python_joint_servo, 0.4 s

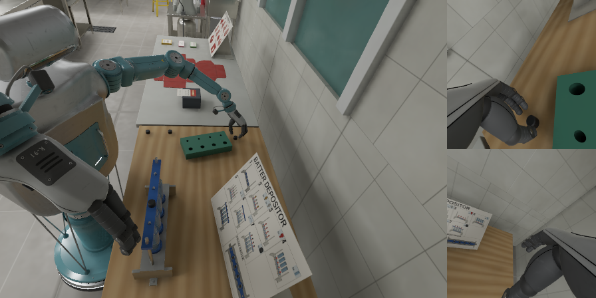R joints 120 31 -50 73 66 -114 32, 553 -249 542, 0 0 -100, 100 0 0, 96, tips 15 -12 123, 21 106 124, 4 106 125. L joints 81 77 -105 61 129 -26 -38, 491 621 37, 0 0 -100, -100 -1 0, 33, tips 16 -23 125, 23 -71 125, 6 -71 125. Torso joints 265. Base. Camera 750 -346 856, -23 69 -69, 91 41 11
right.servo_j([2.090, 0.548, -0.875, 1.280, 1.148, -1.990, 0.555])
right.gripper.move(0.096)
right.move_thumb(0.015, -0.012, 0.123)
right.move_index(0.021, 0.106, 0.124)
right.move_middle(0.004, 0.106, 0.125)
left.servo_j([1.413, 1.346, -1.826, 1.065, 2.250, -0.462, -0.667])
left.gripper.move(0.033)
left.move_thumb(0.016, -0.023, 0.125)
left.move_index(0.023, -0.071, 0.125)
left.move_middle(0.006, -0.071, 0.125)
torso.move(0.265)
base.move(0.000, 0.000, 0.000)

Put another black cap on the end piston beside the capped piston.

left.servo_j([1.332, 1.309, -1.788, 1.013, 2.336, -0.437, -0.750])
left.gripper.move(0.020)
left.move_thumb(0.015, -0.031, 0.125)
left.move_index(0.023, -0.066, 0.125)
left.move_middle(0.006, -0.064, 0.125)
